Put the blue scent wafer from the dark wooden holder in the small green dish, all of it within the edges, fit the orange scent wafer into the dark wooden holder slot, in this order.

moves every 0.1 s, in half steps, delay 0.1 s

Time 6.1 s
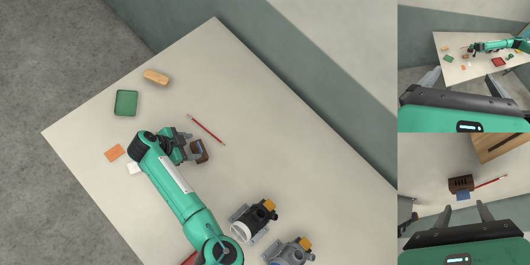C566 R519792360569567529461500592062e532736267 L372703360584552517525491404110e287726284

hold
hold
R501508498e496496507
R504522500500500500495e494492510
R511534504499500502500e492498509
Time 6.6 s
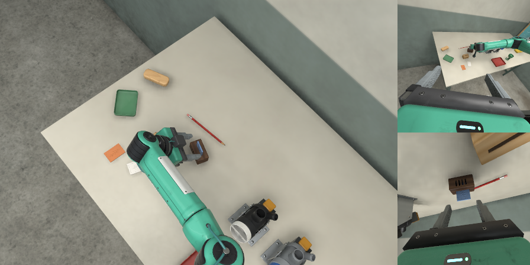C566 R519793360569567529461500592062e532736268 L372703360584552517525491404110e287726284

R514538508499498502495
R513532505 L499498497
R512518502
R509506500
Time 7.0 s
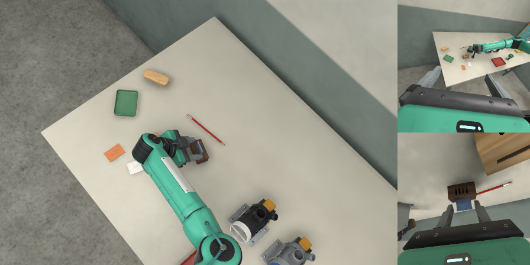C566 R522800362568568528461501592052e531737269 L372703360584552517525491404110e287726284

hold
hold
R497498498500500500476
hold
hold
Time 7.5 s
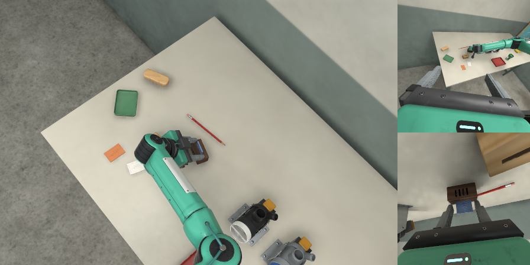C566 R523802362568568529461501592052e531737268 L372703360584552517525491404110e287726284

hold
hold
hold
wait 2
R499482497
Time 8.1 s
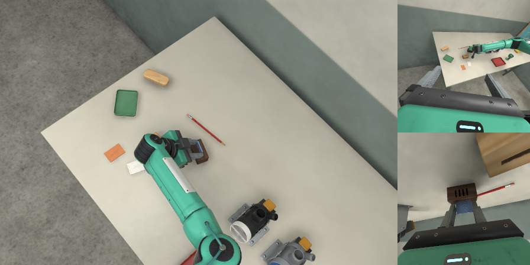C566 R523802362568568528461501592039e531737268 L372703360584552517525491404110e287726284

R499468497
R499454497
R498446499502502501500
R494434503505502503500
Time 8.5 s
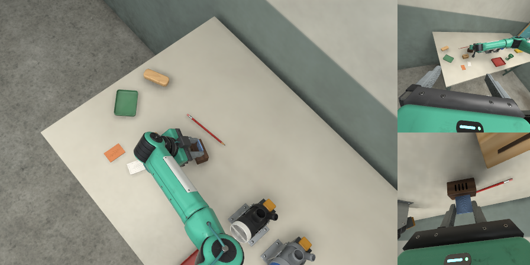C566 R523797362568568529460501592039e532735268 L372703360584552517525491404110e287726284

R487428507509504505500
R472434517522510510500
R456446528538520519500
R438462541551526531500
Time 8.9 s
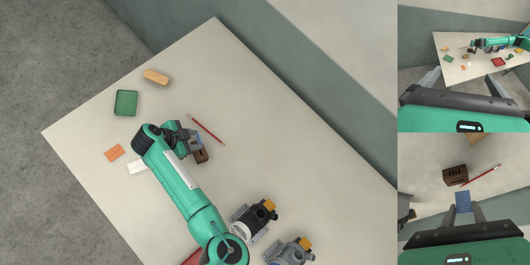C566 R520783364566568531464492593039e534731268 L372703360584552517525491404110e287726284

R430474547560532541500
R422484552561536546500
R419492553560536552500e463524525
R417500554557538558500e461522524
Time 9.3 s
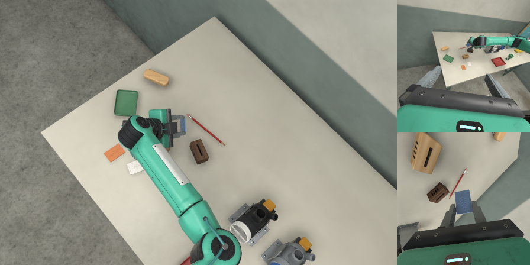C566 R507778374556570544494450586039e529735272 L372703360584552517525491404110e287726284

R417504554552538562500
R417510554548538566500e456528526
R418512552542540568500e454526525
R419516550537540569500e446534522
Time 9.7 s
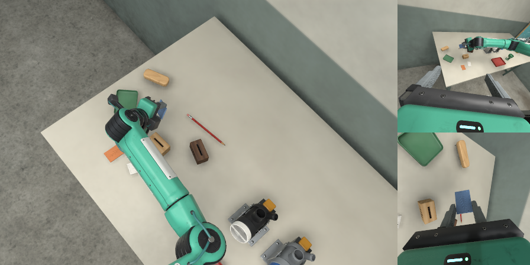C566 R490779385539572557543430558039e521740276 L372703360584552517525491404110e287726284

R417524550531540571500
R421536547527542575500
R424542545520542574500
R436550535514538568500
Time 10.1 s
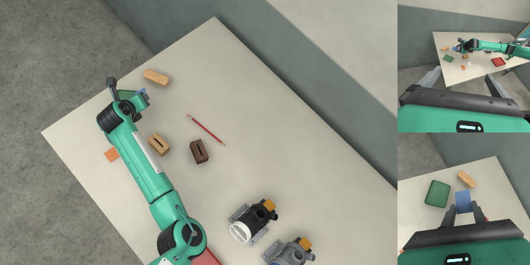C566 R473784396520574565586455524039e509748280 L372703360584552517525491404110e287726284

R448556528509532558500
R463562521505524544500
R474564513503514527500
R488554505502506513500e476510505
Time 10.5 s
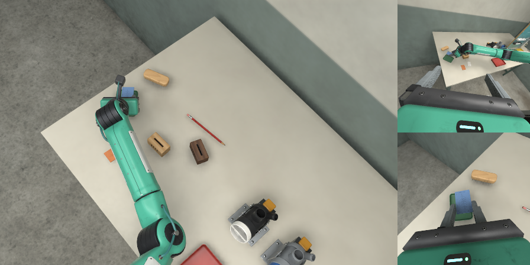C566 R461795404505575566600495499039e497756282 L372703360584552517525491404110e287726284

R496540500501502503500e491496508
R501518498e497490510
hold
hold
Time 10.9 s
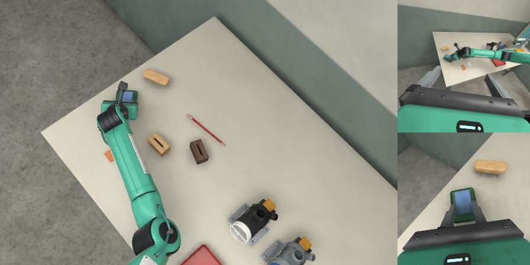C566 R460805405503574567600500496039e495757282 L372703360584552517525491404110e287726284

hold
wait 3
R499506497500498500500
R498514496499498502500
R498522495499498502500
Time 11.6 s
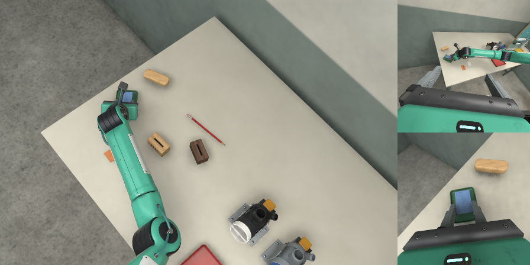C566 R460806404502575566600500497039e495757282 L372703360584552517525491404110e287726284

R500522496
R499518497
R499510497
hold
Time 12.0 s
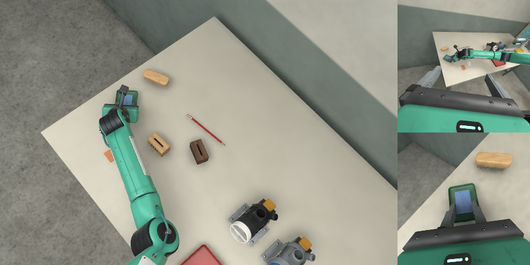C566 R459810404501575566600501497039e494758282 L372703360584552517525491404110e287726284

hold
hold
R501498498500498500510
R501498498500498500507
hold
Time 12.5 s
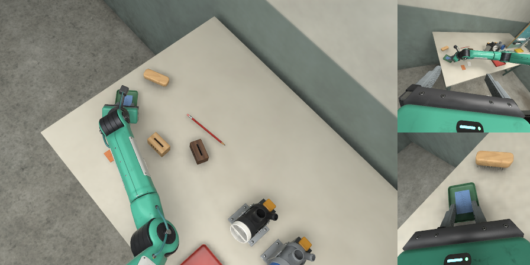C566 R459811404501575566600501498042e494758282 L372703360584552517525491404110e287726284

hold
hold
hold
R498482495
R499462490502502501500
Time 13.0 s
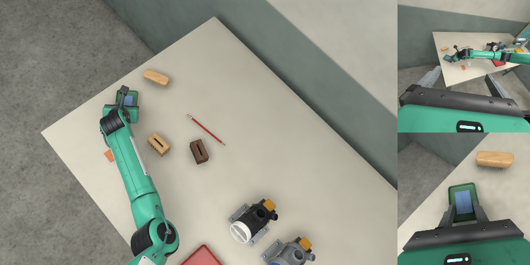C566 R459811404501575566600501498046e494758282 L372703360584552517525491404110e287726284

R497436480503506499500
R494422469504512500516
R484416447510528499500e533486494
R478422430515542497500e541464505
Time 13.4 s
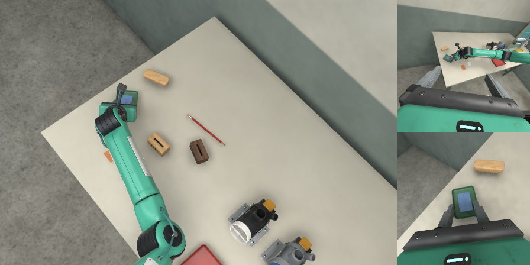C566 R459799401503574567600501494058e499757280 L372703360584552517525491404110e287726284

R470436419518546496500e544428525
R470458419516544495500e527408541
R470474414516544493500e503410548
R466480398517550491500e471430550
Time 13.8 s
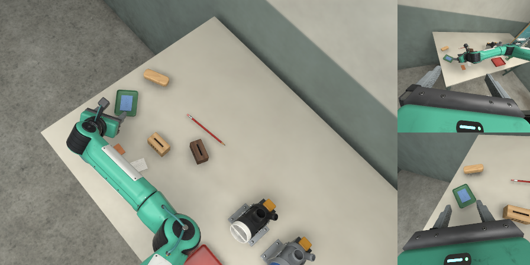C566 R453787385526566571594501465062e508745283 L372703360584552517525491404110e287726284

R461492386518554489500e445454549
R464514388516554488500e426474545
R476538404513550489500e420488540
R497562441508534491500e435490530
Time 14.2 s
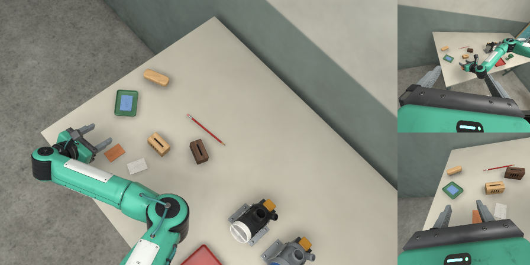C566 R446787363554555563576501435062e500735292 L372703360584552517525491404110e287726284

R512574475504520493500e451490521
R518560496e466486515
R512538502e478488511
R508516502e490492506
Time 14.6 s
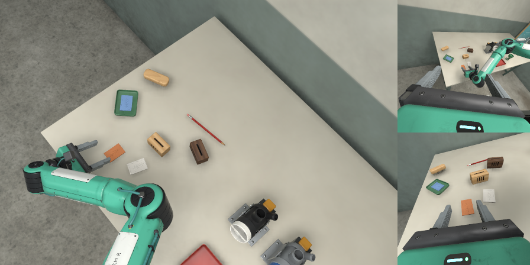C566 R447800356567549555564500423062e490732297 L372703360584552517525491404110e287726284

hold
hold
hold
hold
hold
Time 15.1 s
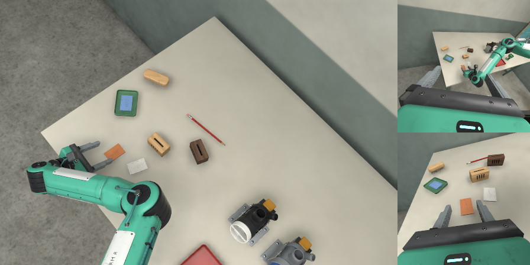C566 R448802356567550555563500423062e489731298 L372703360584552517525491404110e287726284

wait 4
R503500499
hold
hold
hold
R506508501e493492505
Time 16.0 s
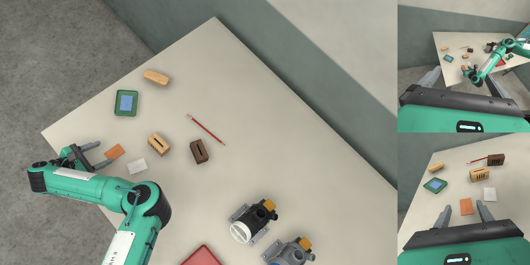C566 R448803357567550555563500423062e489731297 L372703360584552517525491404110e287726284

R512520502499500502495e492486507
R517532507498498503500e489486507
R520538509498498503495e487490507
R517534507e489500503
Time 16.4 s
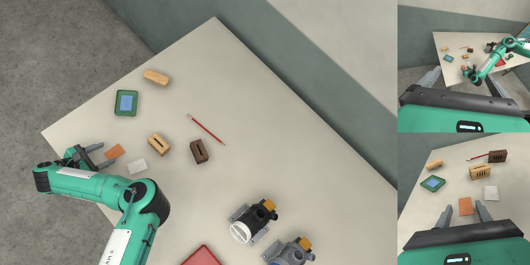C566 R451808358566551555564500423052e488729299 L372703360584552517525491404110e287726284

R510522503
R503512499
hold
hold
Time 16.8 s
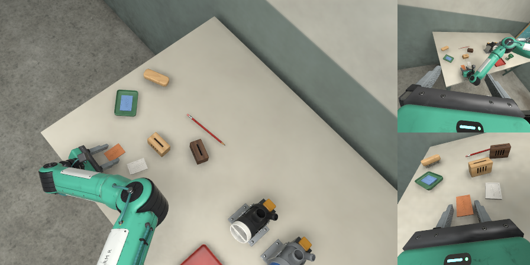C566 R452812359566552555564500423052e487729299 L372703360584552517525491404110e287726284

R501498498500500500476
hold
hold
hold
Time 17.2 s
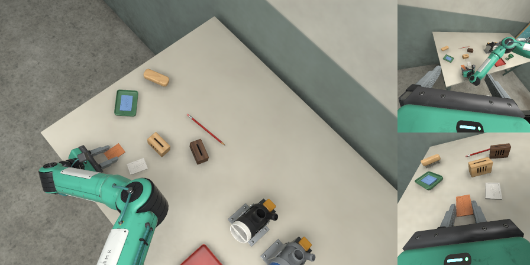C566 R452812359566552555564500423039e487729299 L372703360584552517525491404110e287726284

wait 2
R501484498
R501466498
R504442498495498497500
R509430496488494493500
R513426498475486488500
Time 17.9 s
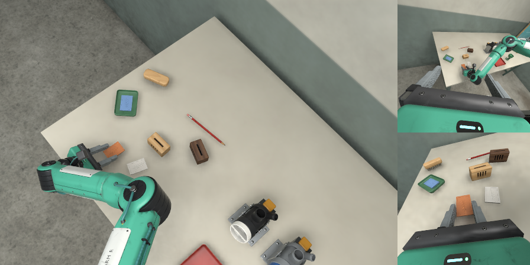C566 R453806359566552555565498424039e489726299 L372703360584552517525491404110e287726284

R522430498459476479500
R532434500445466471500e530422501
R543436497435460465500e529416498
R552442497429456467500
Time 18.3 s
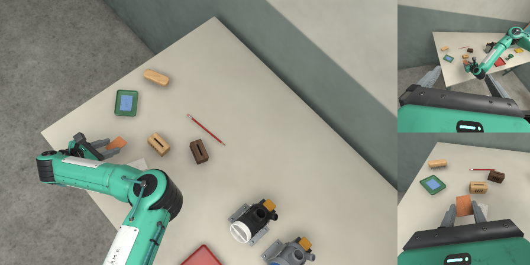C566 R457792359565557551574470440039e496712300 L372703360584552517525491404110e287726284

R563452499428452469500
R571462501430448470500
R575470501431444472500
R578480500431444475500e554470469
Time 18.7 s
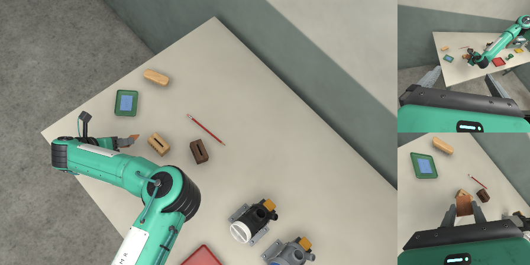C566 R469782359562566542575434492039e505696296 L372703360584552517525491404110e287726284

R581488500431442475500e555488467
R582494501433438476500e556504465
R582498501434436479500e552502465
R582502501436434482500e546502467
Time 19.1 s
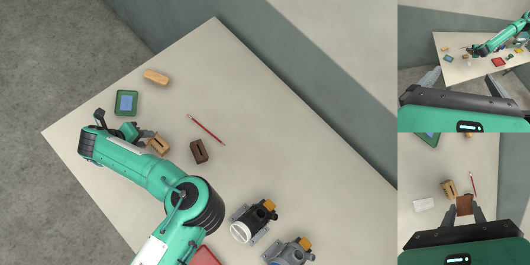C566 R486779359558574534552434554039e517692289 L372703360584552517525491404110e287726284

R582502501438434483500e544510467
R581504500440430484500
R581508500442430488500
R575512501448434491500e527516476
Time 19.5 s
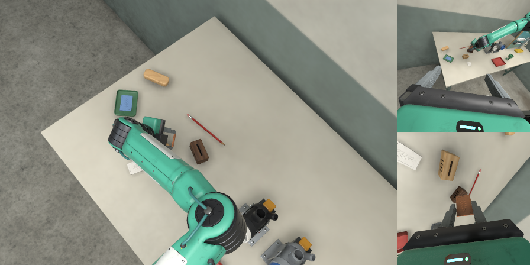C566 R503780360553581526509464593039e527692281 L372703360584552517525491404110e287726284

R573516500454440492500e527526476
R567526499466454495500e517524487
R562530500480470495500e508516493
R539538499490484497500e498520503
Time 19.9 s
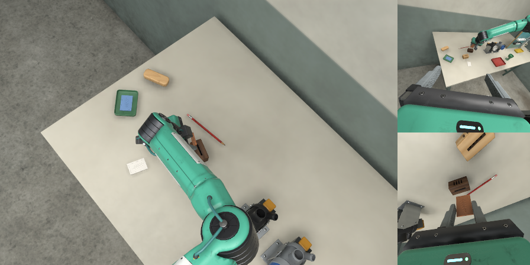C566 R518784361547586520468496595039e533695275 L372703360584552517525491404110e287726284

R516532500e493518508
R503520499e489510512
Re494506506
hold
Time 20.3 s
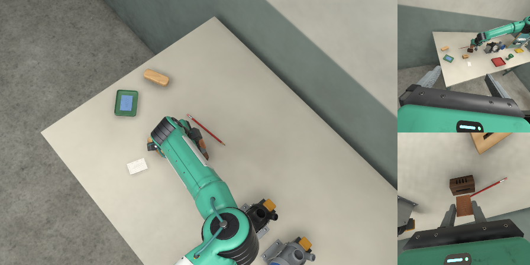C566 R524792361546587519461500592039e533698275 L372703360584552517525491404110e287726284

hold
hold
hold
hold
hold
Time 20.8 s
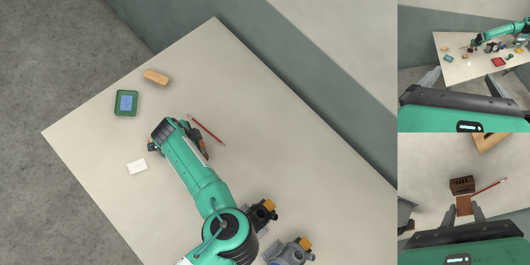C566 R524792361546587519461500592039e533698275 L372703360584552517525491404110e287726284

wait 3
R497496498
hold
R497496498
hold
hold
R494504499499500502500
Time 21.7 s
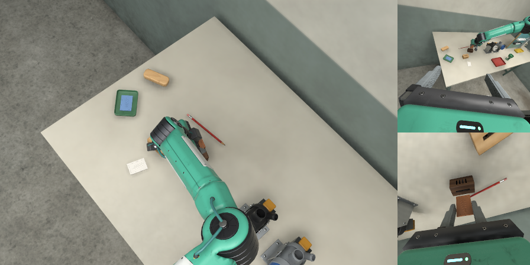C566 R523791361546586519461500592039e533698275 L372703360584552517525491404110e287726284

R489510499
R491514500499498502500
R494512499
R498508496
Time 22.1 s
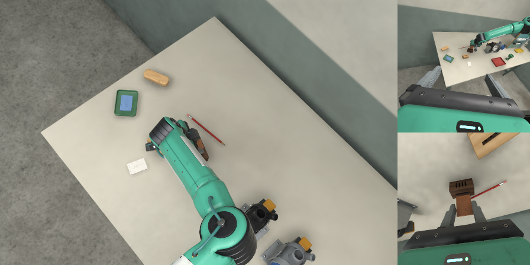C566 R522794361545587519461500592039e532699276 L372703360584552517525491404110e287726284

hold
hold
hold
R498496499
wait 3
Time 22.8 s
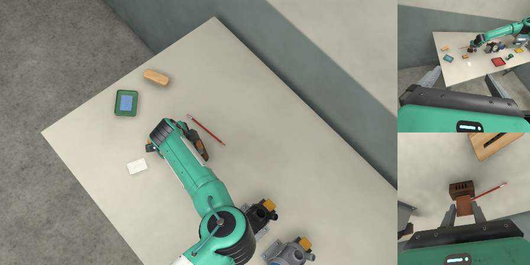C566 R522795361545587519460500592039e532700276 L372703360584552517525491404110e287726284

R499496497498500499500
R501496498499500497500
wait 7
R499500497
R499502497501500498500
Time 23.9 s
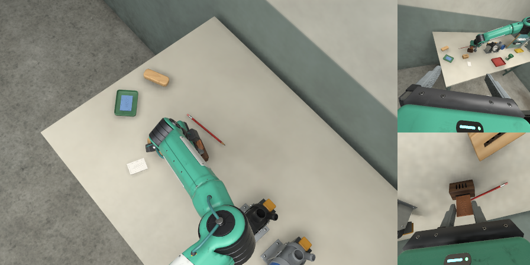C566 R522795361546587519460501592039e532700277 L372703360584552517525491404110e287726284

R499504497
R499506497
R499508497
R499510497
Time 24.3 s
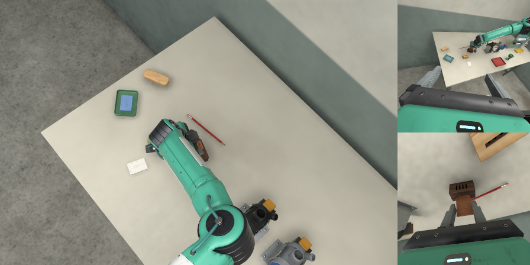C566 R522796361547586519460501592039e531701277 L372703360584552517525491404110e287726284

R499508497
R498508496
R498508496
R499510497
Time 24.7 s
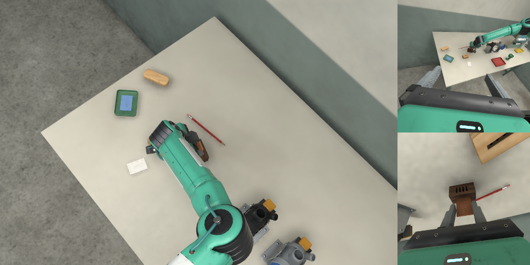C566 R522799361546587519460501592039e531702278 L372703360584552517525491404110e287726284

R498508499
R498508499
R498508499
R499508497
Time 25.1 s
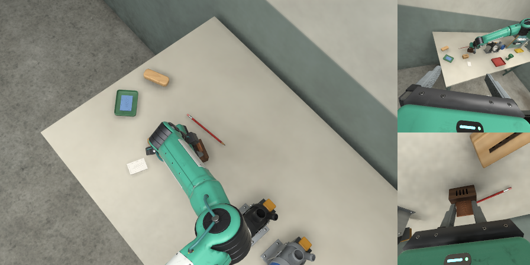C566 R522801361546587519461501592039e530703278 L372703360584552517525491404110e287726284

R499508497
R499506497
R499504497
hold
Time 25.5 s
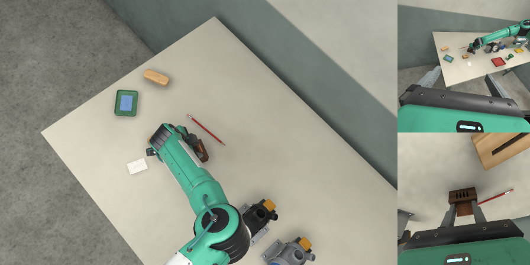C566 R522803361546587519461501592039e530704279 L372703360584552517525491404110e287726284

hold
R498498499500500500517
hold
hold
